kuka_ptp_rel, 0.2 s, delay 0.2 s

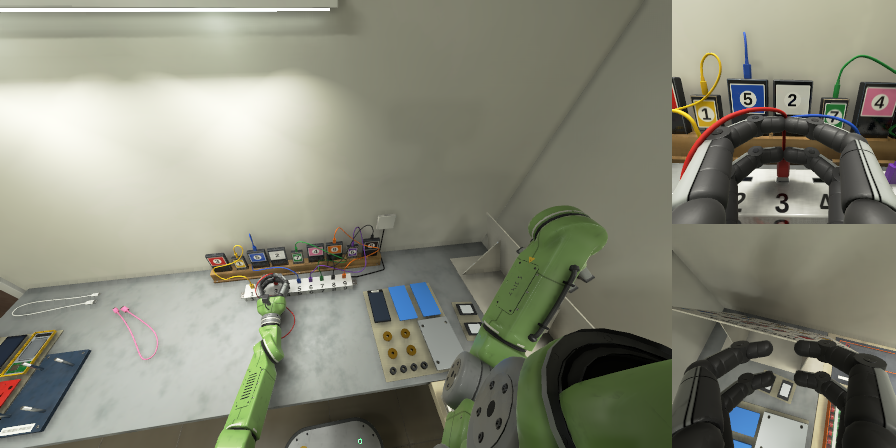R joints 46 -23 82 77 117 125 -114, 356 -592 332, 16 -62 -77, -97 -26 0, 20, tips 19 -18 131, 18 18 130, -18 18 130, -18 -18 131. L joints -10 -21 34 54 -154 -34 -97, 607 144 88, 100 -2 8, -2 -100 0, 0, tips 18 6 131, 18 -5 131, -18 -7 131, -18 8 131. Torso joints 799. Base. Camera 113 -14 800, 71 -11 -69, -15 -99 0

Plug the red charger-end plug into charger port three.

R: PTP_REL {A1 -0.09, A2 0.08, A3 -0.02, A4 -0.10, A5 -0.07, A6 0.00, A7 0.05}
R: GRIP(20.6)
L: PTP_REL {A1 0.04, A2 1.02, A3 -1.05, A4 -1.00, A5 -0.25, A6 -1.11, A7 0.92}
L: GRIP(0.4)
L: SET_index({index_x 0.0, index_y 0.5, index_z -1.0})
L: SET_middle({middle_x 0.0, middle_y 0.6, middle_z -1.2})
L: SET_ring({ring_x 0.0, ring_y -0.5, ring_z -1.7})
